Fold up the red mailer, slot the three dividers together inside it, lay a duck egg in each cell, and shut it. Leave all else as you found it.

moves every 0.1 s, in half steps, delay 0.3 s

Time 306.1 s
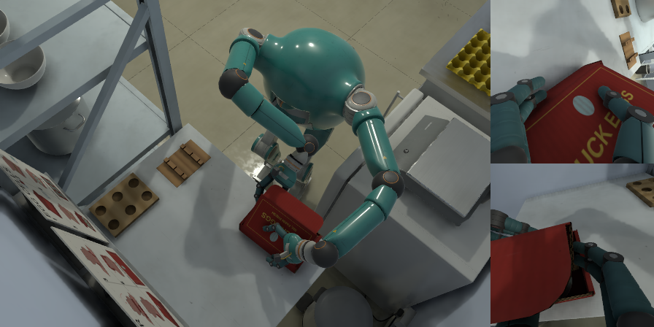C563 R525814374441553438434513574000t500494644i512507645m488507646e502757449 L532819341444576534479447582080t500549645i512452646m488452647e617778375

R498506500508490507500t500499500i500501500m500501500
R496506502511484511500t500498500i500502500m500503500
R499504508511484511500t500497500i500503500m500504500
R511500521508488507500t500491500i500508500m500508500
R524496532508494501500t500488500i500512500m500513500
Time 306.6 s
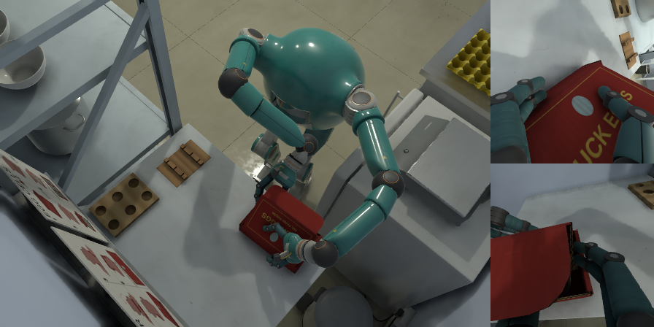C563 R525814374442553437431509571000t500491645i512509646m488508646e501756449 L532819341444576534479447582080t500549645i512452646m488452647e617778375

R532496538510498495500i500512500
R529490546514496499500i500506500m500505500
R520474555517488509500i500501500
R518462557522476524500e491476517
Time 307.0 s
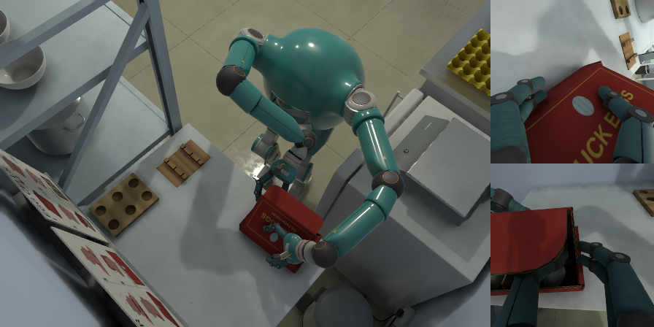C563 R528814378446554436424502565016t500484645i512517646m488516646e500754450 L532819341444575534479447582080t500549645i512452646m488452647e617778375

R523456550534464538500e499478516
R534456532541458547500
R547456513541456549500
R556462496541454549500e544492497
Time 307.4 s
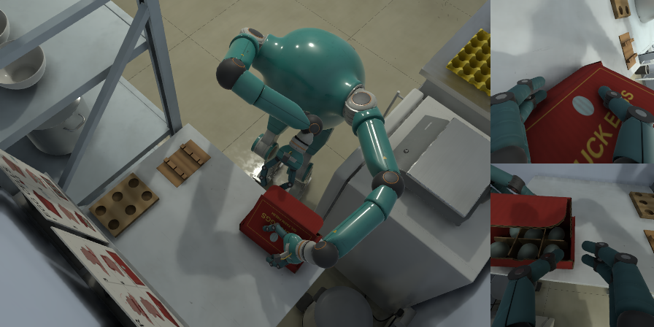C563 R533809389448559438419488557026t500478645i512522646m488522646e499749453 L532819341444575534479447582080t500549645i512452646m488452647e617778375

R559466484541454549500e545506489
R554470471541454549500e551504491
R549470463541454549500
R535476452541454547500
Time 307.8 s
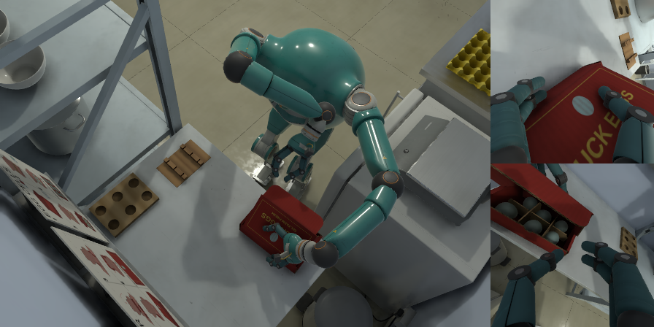C563 R543800393448560439417447518026t500478645i512522646m488521646e506745455 L532819341444575534479447582080t500549645i512452646m488452647e617779375

R516486439539452547500e525526484
R498496438530464536500e509536479
R489502449515482517500
R492502469502494504500
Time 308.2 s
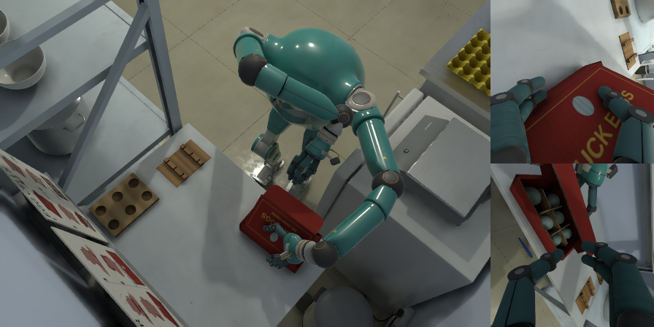C563 R553794385449561440442424472026t500478645i512522646m488521646e517746453 L532819341444575534479447582081t500549645i512452646m488452647e617778375

R495502488 Lt500499501
hold
hold
R500500500 Lt500499500
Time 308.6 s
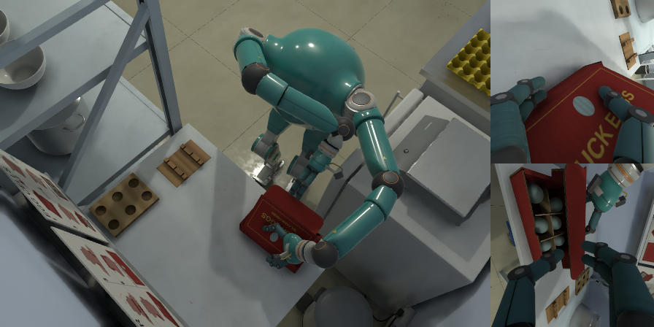C563 R552794375449562440460421453026t500478645i512522646m488521646e519751450 L532819341444575534479447582081t500550645i512452646m488452647e617778375

R500510500
R496526500502500500500
R496538500502498500500 Lt500499500
R500538502
R502534502
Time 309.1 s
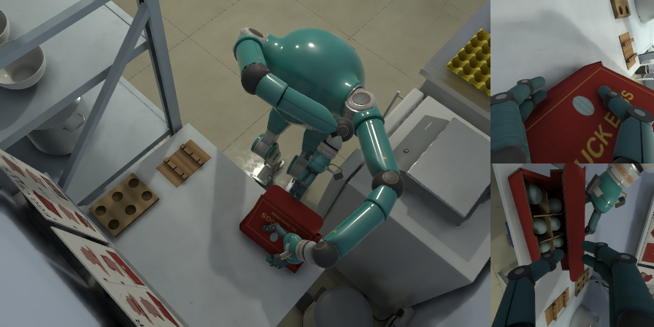C563 R551794374450561439460421453026t500478645i512522646m488521646e519752450 L532819341444575534479447582080t500549646i512452646m488452647e617778375

R500532500i500499500 Lt500498499
R496530496m500499501
R493530491
R491528489i500498500 Lt500501500
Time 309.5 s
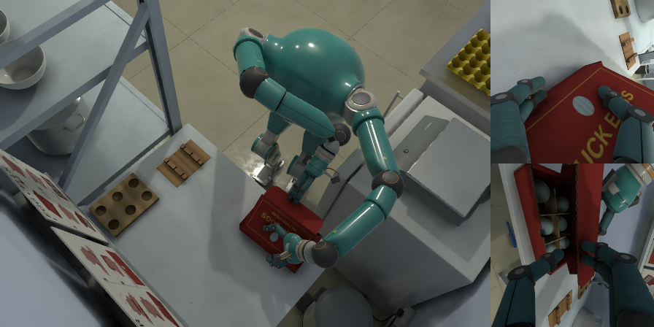C563 R551802375450561439461421453026t500478645i512522646m488522646e518755448 L532819341444575534479447582080t500549646i512452646m488452647e617778375

R489526485m500497500
R485524483
R483524481
R487518485i500501500 Lt500501500
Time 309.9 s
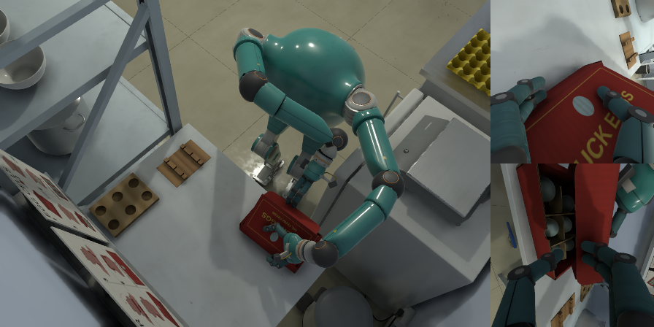C563 R550808373450561439461421453027t500478645i512521646m488523647e517758447 L532819341444576534479447582079t500548645i512452646m488452647e617778375

R493510491m500498500
Rm500499500
hold
Rm500501500
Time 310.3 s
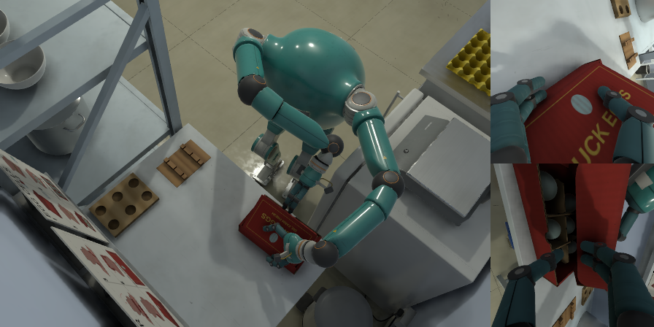C563 R548812370450561439461421453025t500478645i512520646m488520647e516760446 L532819341444576534479447582080t500549645i512452646m488452647e617778375

R498518500 L502502498494504500500
R501552508i500501501m500502500 L509506493484512499500
R503562510 L513510493480516497500
R505546508m500502500 L510510501480514495500t500499501
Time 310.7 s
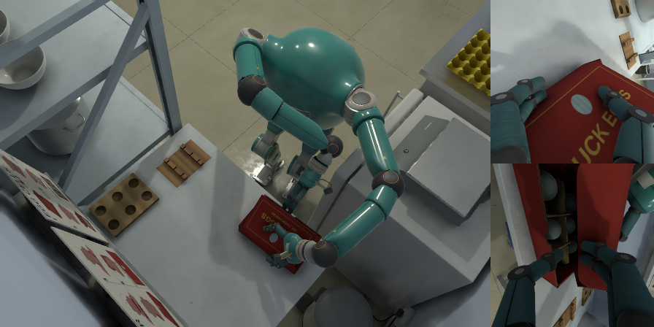C563 R547812370450561439461421453024t500478645i512521646m488519646e516761446 L532819341444576534479447582080t500549645i512452646m488452647e617778375

R506522506i500501501 L506510504482512493500
R507510511 L504512506483512491500
R513500517m500503501 L503514508483512489500
R522488526i500503501 L504512506483512489500t500497500
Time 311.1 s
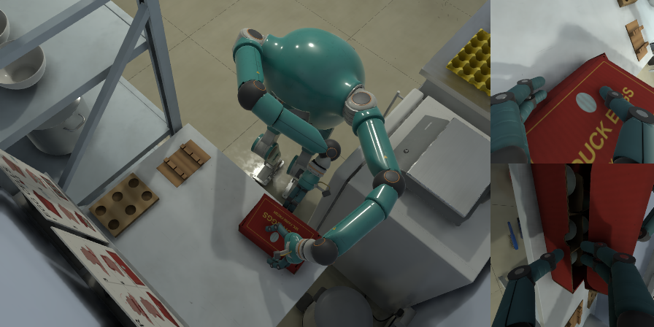C563 R548823372450561439461421453024t500478645i512520646m488520646e517765444 L533820340448580529485458590082t500551645i512452646m488452647e618777375

R522472528i500504501 L504512506485510487500
R517462521i500501500m500501500 L502514504483508485500
R507458509m500499500 L500516504481508485500t500497500
R500460498 L500516504483506483500
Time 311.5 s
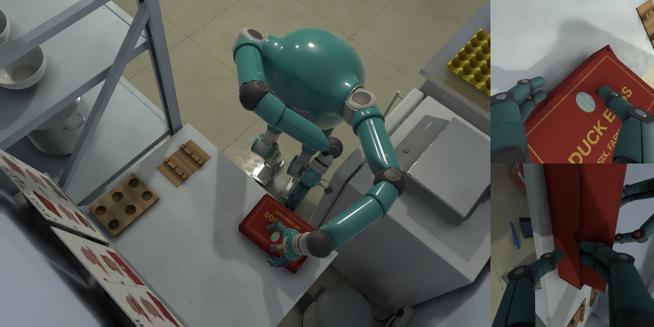C563 R551823376450561439461421453025t500478645i512521647m488521647e518764444 L534821341455586523490469595082t500551646i512452646m488452647e618775375

R496472494 L500512504487504487500
R496488496i500499500 Lt500497500
L502506500496502498500t500497500
hold
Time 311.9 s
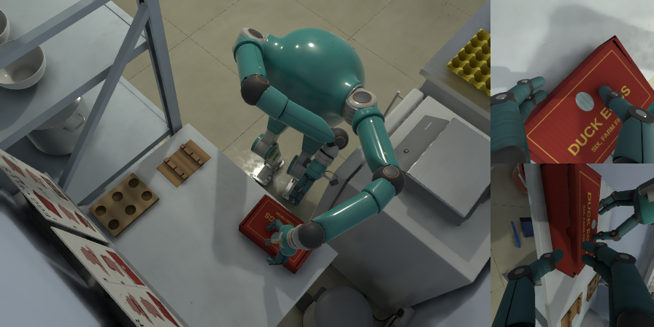C563 R554815379450561439461421453026t500478645i512522647m488521647e519760446 L534822342465592515492481598081t500550646i512452646m488452647e616773376

hold
hold
R498494504500502496500t500491501i500509500m500509500 L503494492504500504500t500507501i500492501m500491500
R493486510501504492500t500483501i500517500m500517500 L505478482509498511500t500510500i500490500m500490500
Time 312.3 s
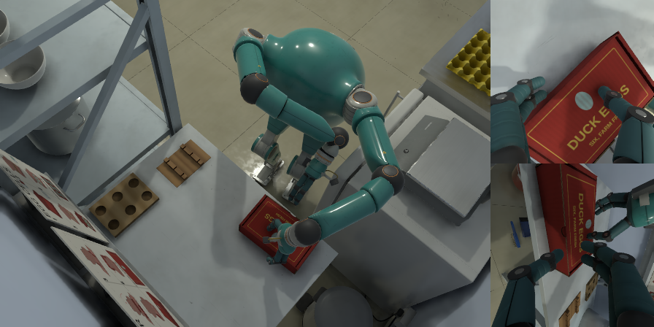C563 R553813378450562439461421452025t500478645i512521647m488521647e518759446 L534823343467594513492484598080t500549645i512452646m488452647e615772376

R489476517503506488500 L502454470507498509500t500510500i500492500
R486470523503510484500t500490500 L504436462
R482468523503510482500 L524430470
R484470523503510482500 L551434481e513470509
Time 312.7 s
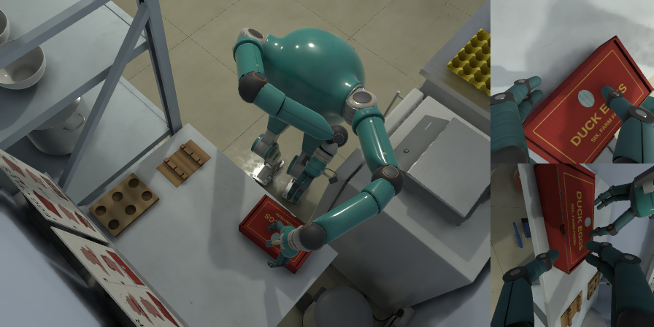C563 R552811380451564440457423453047t500467646i512531647m488531647e517758447 L535820340463591517492479597095t500556646i512444647m488444647e615773376

R486470523503512482500 L572444499
R484468523503512484500 L583454512
R484468523505512484500 L587460518
R484470523505512484500 L585462520
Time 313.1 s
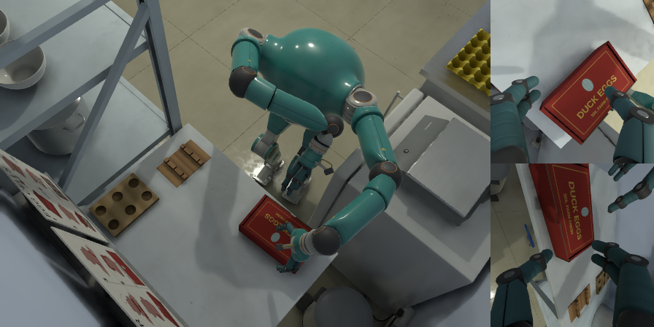C563 R549805385456571445444430455059t500461646i512537647m488537647e510754449 L542805334463591517492479597100t500559646i512442647m488443647e613769377

R484470523505512484500 L585462520
R484470523505512484500 L583462518
R489476517503510488500 L565470514
R491486511503508492500 L542482509
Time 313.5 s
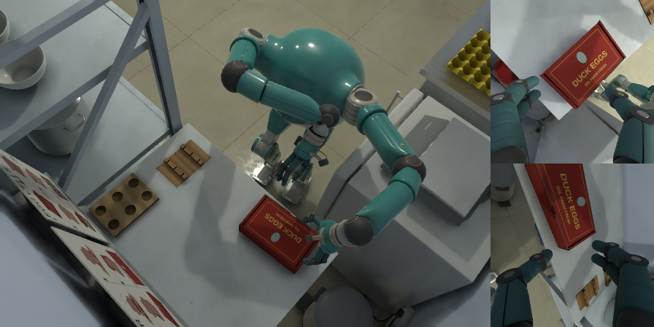C563 R546798390460578451432439459060t500461646i512537647m488538647e503751451 L560797338463591517492479597100t500559646i512442647m488443647e629765380

R496494506 L520494503
L506498500
hold
hold
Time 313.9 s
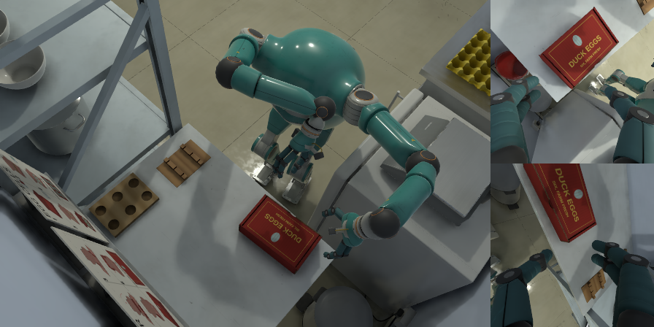C563 R544793394464582456425446462060t500461646i512537647m488538647e499749453 L573791341463591517492479597100t500559646i512442647m488443647e639765384

hold
hold
hold
hold
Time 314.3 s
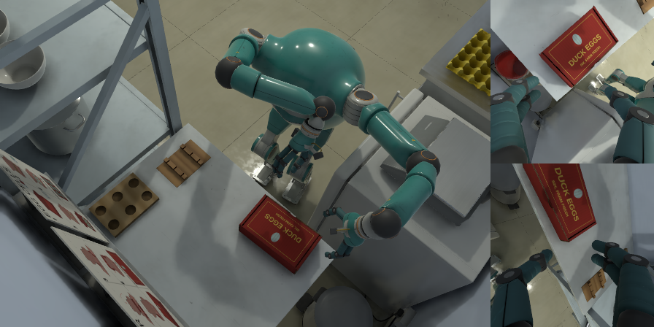C563 R544793394464582456425446462060t500461646i512537647m488538647e499749454 L573791341463591517492479597100t500559646i512442647m488443647e640765384

hold
hold
hold
hold
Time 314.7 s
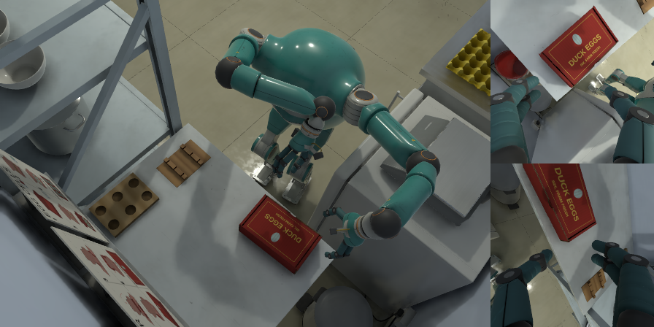C563 R544793394464582456425446462060t500461646i512537647m488538647e499749454 L573791341463591517492479597100t500559646i512442647m488443647e640765384

done
